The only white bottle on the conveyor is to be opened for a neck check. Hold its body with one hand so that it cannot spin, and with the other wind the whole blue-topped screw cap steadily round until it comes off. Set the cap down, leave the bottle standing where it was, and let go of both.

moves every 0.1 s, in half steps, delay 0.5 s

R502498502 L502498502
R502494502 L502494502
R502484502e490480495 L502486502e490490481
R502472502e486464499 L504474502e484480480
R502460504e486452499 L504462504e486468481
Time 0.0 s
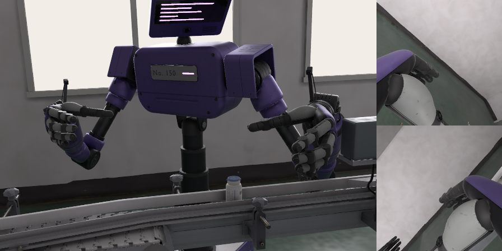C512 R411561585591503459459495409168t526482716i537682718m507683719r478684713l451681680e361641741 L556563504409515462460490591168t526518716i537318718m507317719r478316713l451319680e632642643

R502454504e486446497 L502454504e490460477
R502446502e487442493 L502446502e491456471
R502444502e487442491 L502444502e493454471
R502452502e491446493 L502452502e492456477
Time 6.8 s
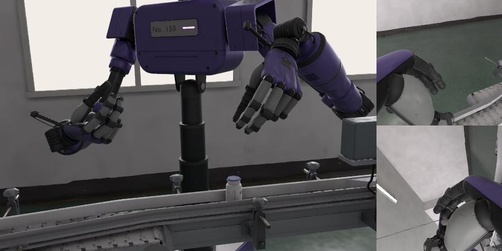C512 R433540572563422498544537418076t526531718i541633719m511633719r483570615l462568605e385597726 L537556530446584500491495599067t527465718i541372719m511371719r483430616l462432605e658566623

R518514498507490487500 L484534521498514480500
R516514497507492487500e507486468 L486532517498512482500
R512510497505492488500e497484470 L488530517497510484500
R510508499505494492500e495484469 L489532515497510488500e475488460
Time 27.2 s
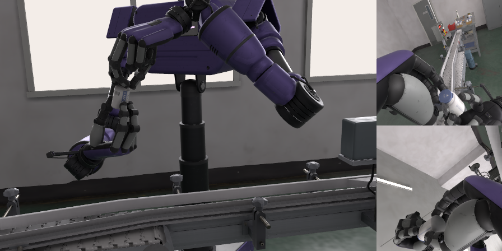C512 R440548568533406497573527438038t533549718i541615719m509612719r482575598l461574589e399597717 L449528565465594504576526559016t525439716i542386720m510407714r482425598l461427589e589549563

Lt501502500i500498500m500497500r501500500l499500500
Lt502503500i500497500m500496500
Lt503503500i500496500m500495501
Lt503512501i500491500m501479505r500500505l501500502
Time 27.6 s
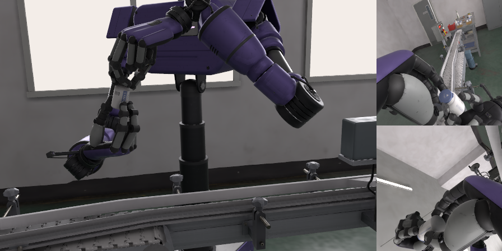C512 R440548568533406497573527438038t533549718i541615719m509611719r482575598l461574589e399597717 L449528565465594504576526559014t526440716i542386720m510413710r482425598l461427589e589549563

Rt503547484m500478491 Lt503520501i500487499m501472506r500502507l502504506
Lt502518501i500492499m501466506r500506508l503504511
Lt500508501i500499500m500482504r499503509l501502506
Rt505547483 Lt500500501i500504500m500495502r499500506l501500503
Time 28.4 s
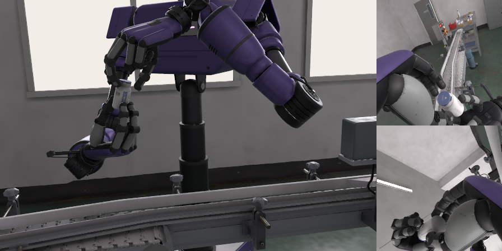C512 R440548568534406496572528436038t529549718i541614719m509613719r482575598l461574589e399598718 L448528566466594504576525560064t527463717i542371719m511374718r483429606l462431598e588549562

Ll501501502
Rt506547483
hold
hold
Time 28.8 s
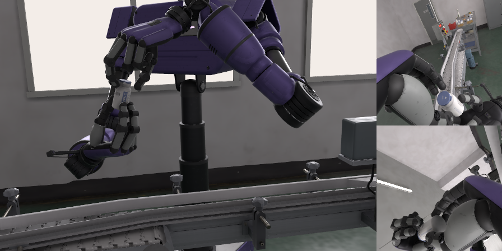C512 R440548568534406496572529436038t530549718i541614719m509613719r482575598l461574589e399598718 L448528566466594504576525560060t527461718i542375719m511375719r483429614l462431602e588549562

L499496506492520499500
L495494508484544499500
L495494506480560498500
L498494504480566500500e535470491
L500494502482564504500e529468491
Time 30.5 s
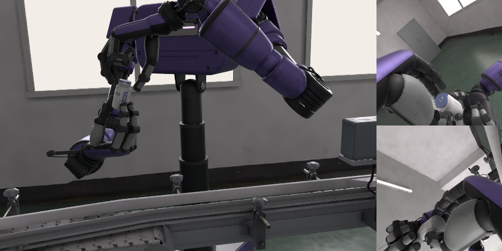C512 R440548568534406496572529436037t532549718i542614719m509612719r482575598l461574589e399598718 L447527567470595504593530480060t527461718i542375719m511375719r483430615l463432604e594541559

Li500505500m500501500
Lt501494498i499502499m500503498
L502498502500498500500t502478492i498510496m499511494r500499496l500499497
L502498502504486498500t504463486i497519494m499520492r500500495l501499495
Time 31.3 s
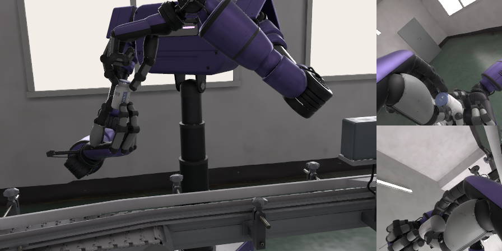C512 R440548568534406496572529436037t533549718i542614719m509611719r482575598l461574589e399598718 L447527567470595503593530480031t526447718i542389720m511389719r483430615l463432604e594541559

Lt511457484r500499495l500499496
Lt512457484r500499495l500499496
Lr499499495l500499496
Rt498546484 L502498502502498498500
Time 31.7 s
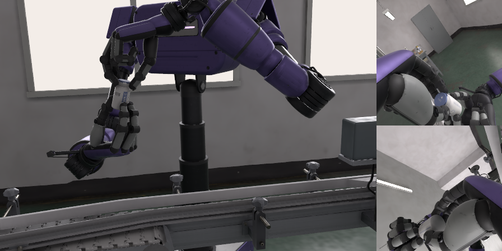C512 R441548568534406496572529437037t535550718i542615719m509611719r482575598l461574589e399598718 L447527567470595504595530498028t523445717i542392719m511389719r483430609l463430598e596541560

L502498502504488498500t513457484r499498497l500498498
L504498502508476499500
L504496502508470499500
Rt495545484m501481492 L504496502508470497500t515457484r500497499
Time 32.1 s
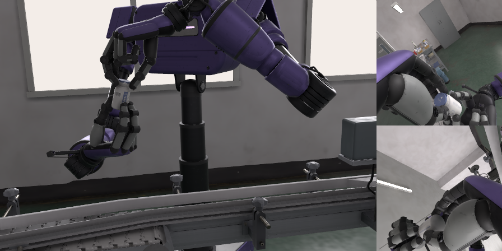C512 R441548568534406496572529437037t537550717i542616719m509611719r482575598l461574589e398598718 L447527567470595503595530507027t521444717i542393719m510389719r483429602l462428592e597540560

L502496502508474497500
L502496502506478497500
Rt491544484i497472492 L504496502504484496500t519457484m499526489
L504496502
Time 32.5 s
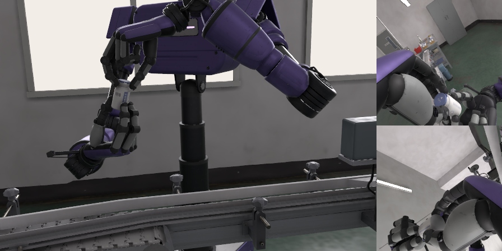C512 R441548568534406496572529437036t539551717i541617720m509611719r482575598l461574589e398598718 L447527567469595504594530519027t520444717i542393719m510389719r482427599l461426590e597541560

Lt521457484
Rt489544484m501482492
Lt522456484
L504496502504490496500
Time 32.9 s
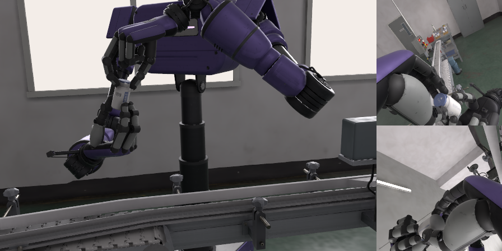C512 R441548568534406496573529438036t541551717i541617720m509610719r482575598l461574589e398598718 L447527567469595503589528535026t517444716i542394719m511389720r483425598l461426589e596541560

L504496502506484497500t524456483
Rt487544484 L502496502506482499500
L502496504504484498500
L504498502504488496500t526456483i495518493
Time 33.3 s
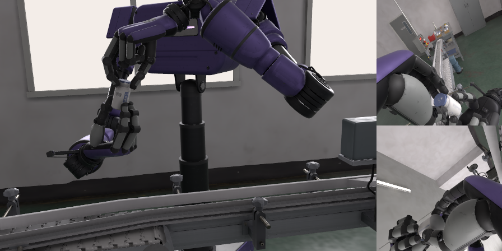C512 R441548568534406496573529438036t541551717i542617720m510610719r482575598l461574589e398597718 L447527567469595503589528536026t518444717i542395719m511389720r483425598l461426589e595541559

Rt485544484m500483492
hold
Lt527455482m498527488
Rt484544484i497473492 L504496502502492498500
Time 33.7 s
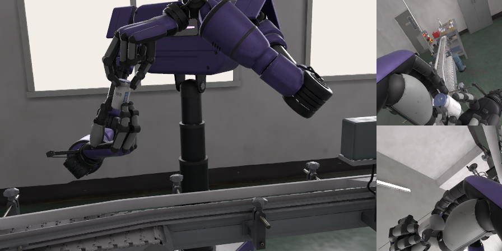C512 R441548568534406496573529439036t541551717i542617720m510610719r482575598l461574589e398597718 L447527567469595503587527542026t517444717i542395719m511388720r483425598l461426589e594541559

L504496502506484499500t528455482i496519493
L502496502508476497500
Rt483544484 L502498502506480497500t528455482
hold
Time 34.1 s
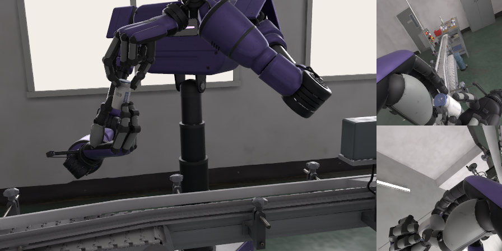C512 R441548568534406496574530439036t541551717i542617720m509610719r482575598l461574589e397597717 L447527567469595503586526545027t518445717i542394719m511389720r483425598l461426589e593540559

Rt497546483m501479491 Lt519456482i495523491m499523490
Lt501457483i495527490m500513494
Rt510546484m499474490 Lt494458484m500509495
L499494506t492459485m500509496
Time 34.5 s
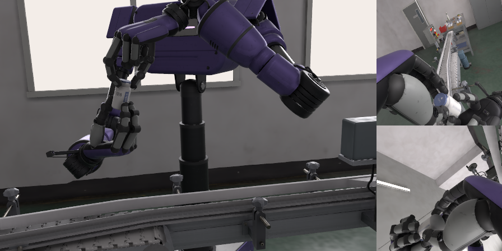C512 R441548568534406496574529439036t539551717i542617720m509610719r482575598l461574589e397597717 L447527567469595503582525552027t522445717i542393719m511390719r483425598l461426589e591540559

Lt491458484
Lt490458484m501509496
hold
Lt491458484
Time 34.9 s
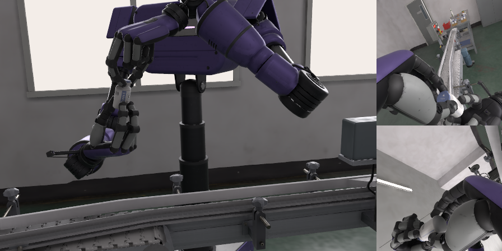C512 R440548568534406497572528437037t522551717i543613719m511616720r482575598l461574589e398598718 L447527567470595503580524555023t547444716i540389720m509401715r483425598l461426589e590540558

Lt491458484m500513494
Li497527491
hold
Lt494458484i497526491
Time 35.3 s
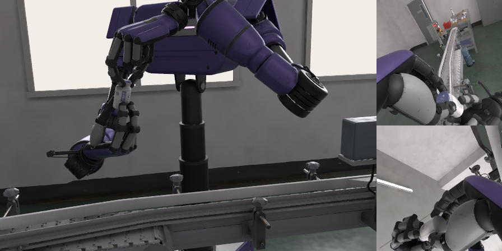C512 R440548568534406496572528436037t522551717i543613719m510616720r482575598l461574589e399598718 L447527567470595503580523556024t542444717i540389720m510398717r483425598l461426589e590540558

hold
hold
Lt496459484
hold
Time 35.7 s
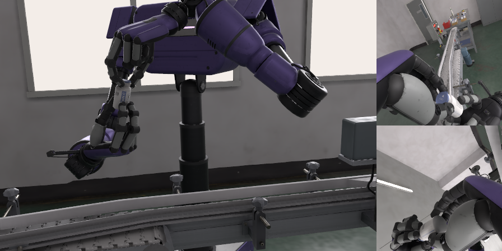C512 R440548568534406496572528436037t522551717i543613719m510616720r482575598l461574589e399598718 L447527567470595503580523555026t536444717i541389720m510395718r483425598l461426589e589539558

hold
hold
L502496502506482501500t496464487i497521493m500516494r499499499l500500499
L502496504512460499500t494471490i497518494m500513495
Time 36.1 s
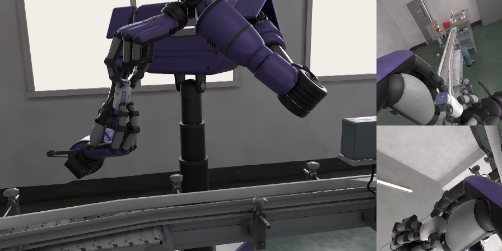C512 R440548568534406496571529436037t522551717i543613719m510616720r482575598l461574589e399598718 L447527567471596503580523555026t532444717i542390720m510393718r483425598l461426589e589539558

L500496504518442498500t495476492i497514495m501511496
L498496504520434496500t498479494i497512496m501510496
L500496504517444493500t500481495i498510497m500510497
L500496504511462493500t501482495i498509497m500509497e424476491
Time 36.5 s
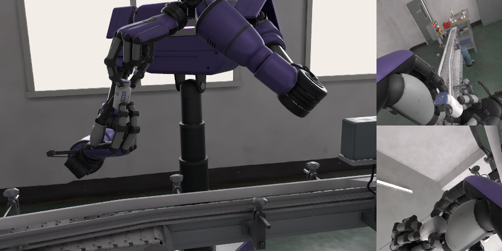C512 R440548568534406495571529436037t523551717i543613719m510615720r482575598l461574589e399598718 L447527567471596503579523557027t531445717i542390720m510393718r483425598l461426589e589539558

L500496504509470493500i498507498e468434475
L500496504509472493500t502483496m500508498e502390460
L502496502509472493500e512378461
L502494502510472495500t502484496m500507498e511382469
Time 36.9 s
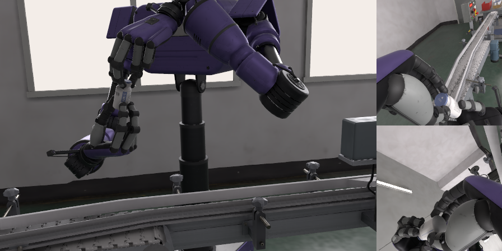C512 R440548568534406495571529436037t525550718i543613719m510615720r482575598l461574589e398598719 L447527567467594504546512588028t524446717i542393719m511391719r482424597l461426589e575539556

L504494502512472497500e506388478
L504496502514472497500i499506498e501392486
L502496502514470497500t503484496e497402490
L502496502514468497500e488408495
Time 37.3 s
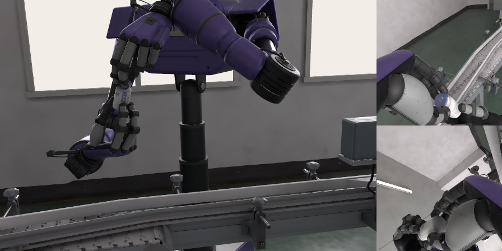C512 R440549568534406495572529437037t525550718i543613719m510615720r482575598l461574589e398598718 L447527567469595502523505597029t524447717i542392719m511391719r482424597l461426589e566526551

L502496502514464495500e476404498
L502494502516458495500e469400505
L502494504516454495500e465406509
L502496504520444496500e457412514
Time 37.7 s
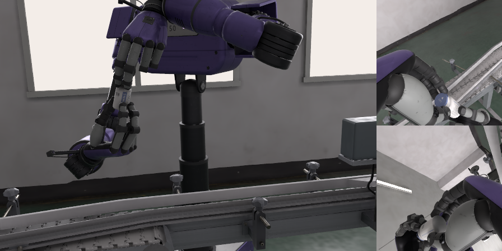C512 R440548568534406496572529437037t524550718i543613719m510615720r482575598l461574589e398598718 L447527567469595502499498600029t524447718i542393719m511391719r482424597l461426589e567501546

L500494504524436496500e452416518
L500494502523442494500e456424520
L500494502519454494500e468440517
L502494502512476497500
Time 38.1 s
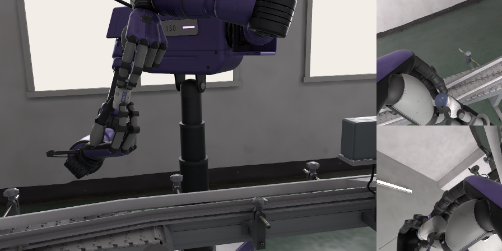C512 R440548568534406496572529437037t525550718i543613719m510614720r482575598l461574589e398598718 L447527567469595502473489596029t525447718i542393719m511392719r482424597l461426589e563479546

hold
hold
L502498504
hold
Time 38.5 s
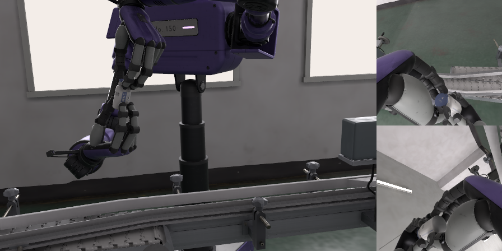C512 R440548568534406496572529437037t525550718i543613719m510614720r482575598l461574589e398598718 L447527567470595502430477568029t525447718i542393719m511391719r482424597l461426589e555460550

hold
hold
Lt503484496m500506498
Ll501501500
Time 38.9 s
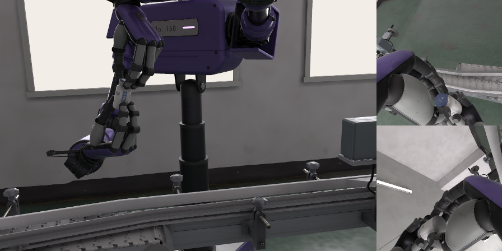C512 R441548568534406496572529437037t525550718i543613719m510614720r482575598l461574589e398598718 L447527567471596503426475562029t525447718i542392719m511391719r482424597l461426589e553455551

Lt501493498i499503499m500503499l501500500
Lt499500500i500499500m500500501l500499500
Lt499502500i500498500m500498500l500499500
Lt500502500i500497500m500497500
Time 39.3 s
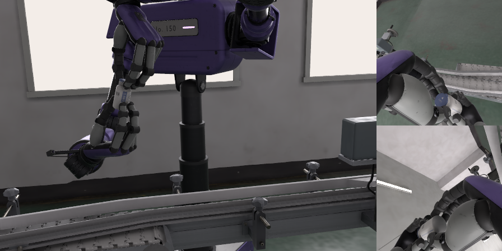C512 R440548568534406496572529436037t525550718i543613719m510614720r482575598l461574589e398598718 L447527567471596503426475563029t525447718i542392719m511391719r482424597l461426589e553455551

Lt500503500i500497500m500496500
Lt500507500i500492500m500491500r500503504l502503504
Lt501509500i500489500m500489500r500502507l503506506
Lt501506500m500492500r501504512l501502506
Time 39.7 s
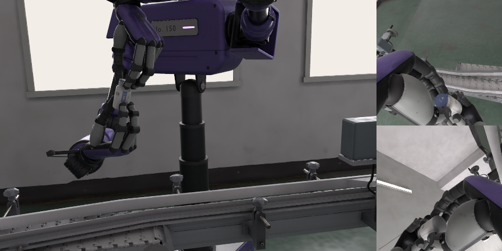C512 R440548568534406496572529437037t525550718i543613719m510614720r482575598l461574589e398598718 L447527567471596503426475563031t525449718i542392719m511391719r482424597l461426589e553455551

Lr501501507l501502509
Lr500499506
L500498504494514499500r500500504l501501507e506478505
L500498504488536501500r499500504l501500503e525438516
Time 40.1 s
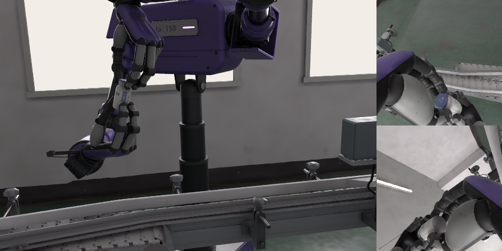C512 R440548568534406496572529436037t524550718i543613719m510614720r482575598l461574589e399598718 L447527567470595504426475563045t525455718i542384719m511383719r482426600l461428591e554455551

L502494504482560502500r500501503l501500502e549444512
L506492505476580502500r500501502
L506494503472590503500e589516492
L504498502471590505500r500501502
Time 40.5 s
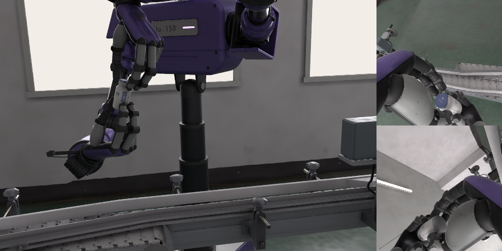C512 R440548568534406496572529436037t524550718i543613719m510614720r482575598l461574589e399598718 L447527567470595504427475564055t526459718i542378719m511378719r483427610l462431601e554455551

L504496504473588506500l500500501e617546492
L504494504475584506500
L506494503477578508500e620564501
L506496503481572508500l501500500
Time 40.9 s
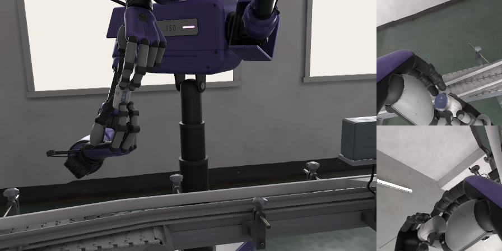C512 R440548568534406496572529436037t524550718i543613719m510614720r482575598l461574589e399597718 L447527567472596504460485590055t526459718i542378719m511377719r483428614l463431604e565445553

L504496502483570509500
L504496502485562511500
L504496500487554511500
L504496500487550509500
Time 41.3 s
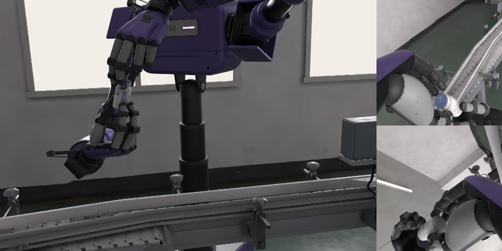C512 R440548568534406496572529436037t524550718i543613719m510614720r482575598l461574589e398598718 L447527567475597503536506593055t526459718i542378719m511377719r483429616l462431605e589451553

L502496500489548509500
L502496500489542509500
L502496498491538507500
L502496500491538505500
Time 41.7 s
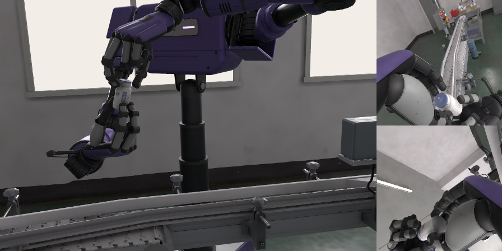C512 R440548568534406496572529436037t524550718i543613719m510614720r482575598l461574589e399598718 L447527568476597504577517561055t526459718i542378719m511377719r483429616l463431604e611461555

L500496500491538505500
L500496500491538505500
L502498500491540505500e472548481
L502498500492540503500
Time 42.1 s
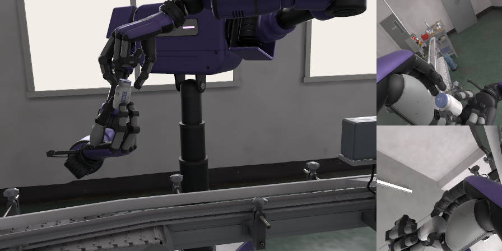C512 R440548568534406496572529436037t524550718i543613719m510614720r482575598l461574589e398598718 L447527567475597503594523527055t526459718i542378719m511377719r483429616l463431604e620466557

L500500502492540501500
L498498504490544501500
L500498504488550501500
L500498502492540501500
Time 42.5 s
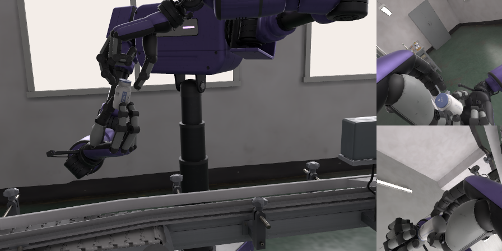C512 R440548568534406496572529436037t524550718i543613719m510614720r482575598l461574589e399598718 L447526567474597503596526494055t526459718i542378719m511377719r483429616l463431604e621470557

L500500502498518500500
hold
hold
hold
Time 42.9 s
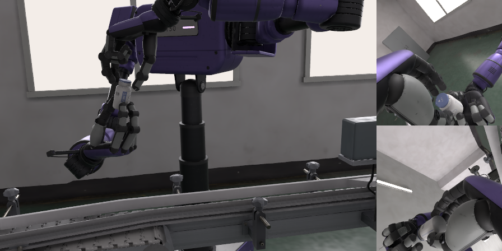C512 R440548568534406496572529436037t524550718i543613719m510614720r482575598l461574589e399598718 L447526567473596503588526460055t526459718i542378719m511377719r483429616l463431604e616477554

Lt500494500i499503501m500505500
hold
Lt500494500i500504500m500505500
Lt500495500i500506500m500505500
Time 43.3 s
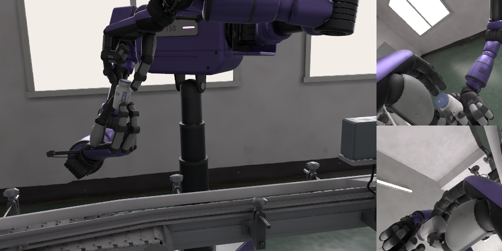C512 R440548568534406496572529436037t524550718i543613719m510614720r482575598l461574589e399598718 L447527567473596504581525447055t526459718i542378719m511377719r483429616l463431604e611480552

Lt500495500i500506500m500505500
Lt500495500i500505500m500505500
Lt500495500i500506500m500505500
Lt500501500i500506500m500505500
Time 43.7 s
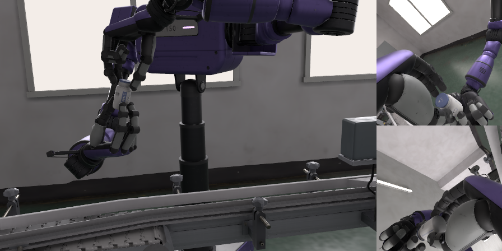C512 R440548568534406496572529436037t524550718i543613719m510614720r482575598l461574589e399598718 L447527567474596504582525448046t526454718i541380720m511382719r483429616l463431604e611480552

Lt500498500i500501500m500501500
Lt501492498i500502499m500502499r500500498l500500498
Lt501484496i499504498m500503498r500500495l501500495
Lt501482495i499508497m500506497r500500495
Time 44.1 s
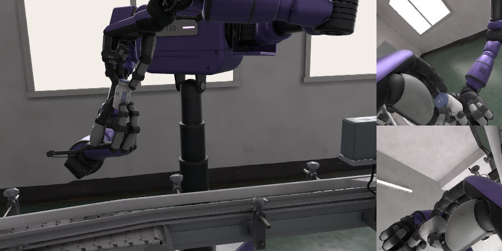C512 R440548568534406496572529436037t524550718i543613719m510614720r482575598l461574589e399598718 L447527567474596504582525448034t526449718i541387720m511388719r483429616l463431604e611480552

Lm500507497r500500495l501499496
Lr500500495l501499496
Lr500499495l501499496
Lt502484496r500499495l501499496
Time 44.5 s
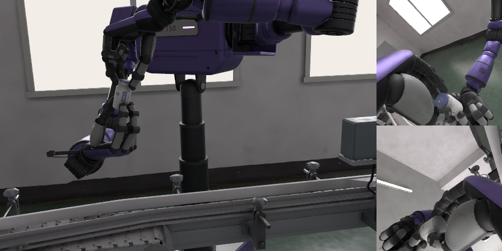C512 R440548568534406496572529436037t524550718i543613719m510614720r482575598l461574589e399598718 L447527567474596504582525448032t526448718i542389720m511390719r483429615l463431603e611480552

Lr499499495l500499496
L502496502502490500500e490494497
L502498502508470499500r499499495l500499496
L502496502512456499500
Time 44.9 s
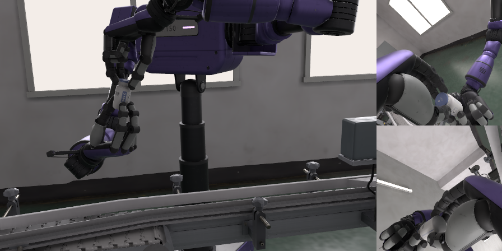C512 R440548568534406496572528436037t524550718i543613719m510614720r482575598l461574589e399598718 L447527567474596504582525448030t526446718i542390719m511390719r483430608l463430597e611480552

L504494502512452499500r500498497l500498497
L504496504510454499500
L504496504510456501500i498508498r500497499
L502496504510458501500e502480502
